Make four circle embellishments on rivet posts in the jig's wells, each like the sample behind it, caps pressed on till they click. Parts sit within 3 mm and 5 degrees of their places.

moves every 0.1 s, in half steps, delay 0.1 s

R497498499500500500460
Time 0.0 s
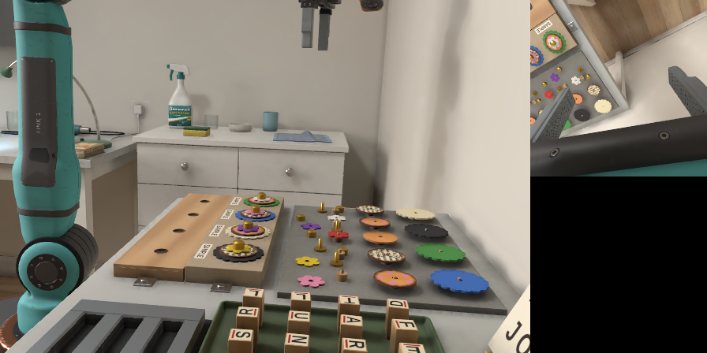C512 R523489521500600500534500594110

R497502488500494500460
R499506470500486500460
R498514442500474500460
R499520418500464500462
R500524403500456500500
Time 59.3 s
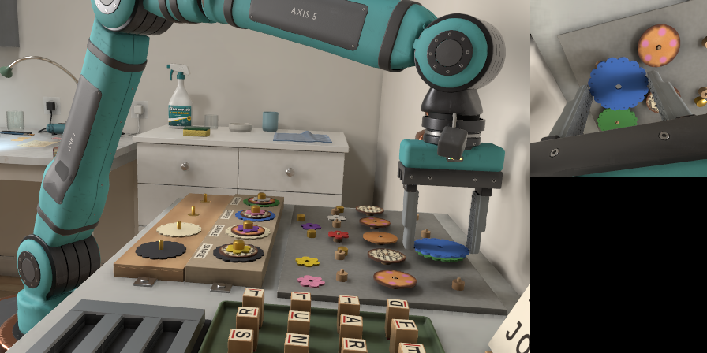C512 R554552403501600500400501509066

R388494575
R386496576
R384498577
R386496576
R386498576
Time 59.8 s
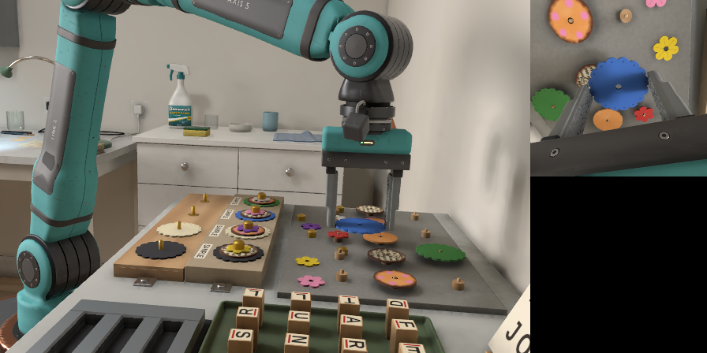C512 R533551417501600500400501509066

R386498576
R386498576
R386496576
R386496576
R384498577
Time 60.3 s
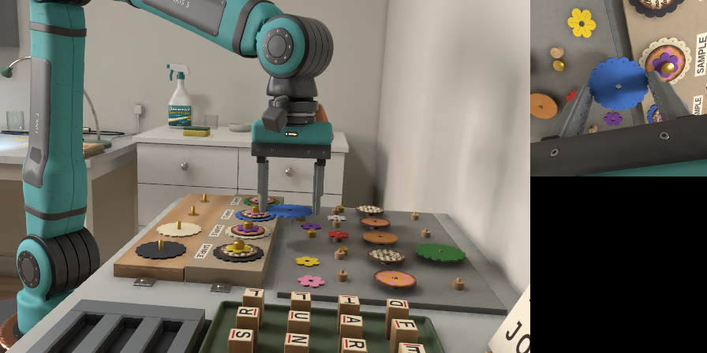C512 R508551435501600500400501509066

R384498577
R384498577
R388498575
R393504571
R403512565
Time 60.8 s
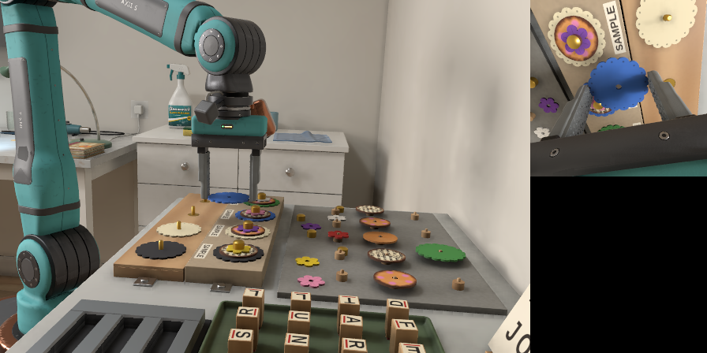C512 R484551450501600500400501509066

R422524553
R442530538
R466526522
R483514511
hold
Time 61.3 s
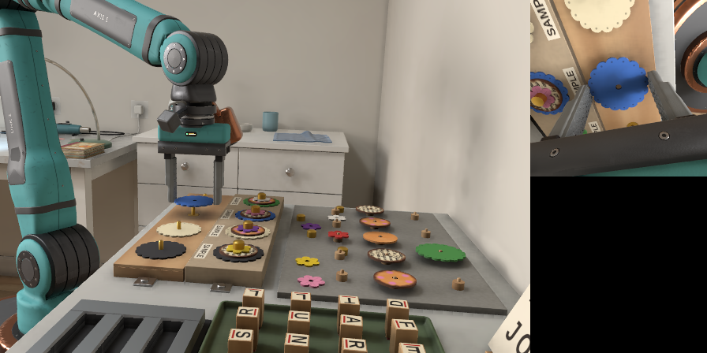C512 R471556459501600500400501509066

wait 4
R497498499
hold
hold
hold
R498502501
R498506501
R498510501
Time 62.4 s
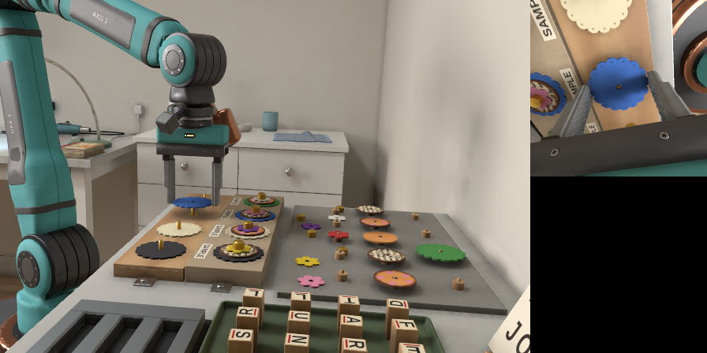C512 R471556460500600500400500509066

R498512501
hold
R500504500
hold
hold
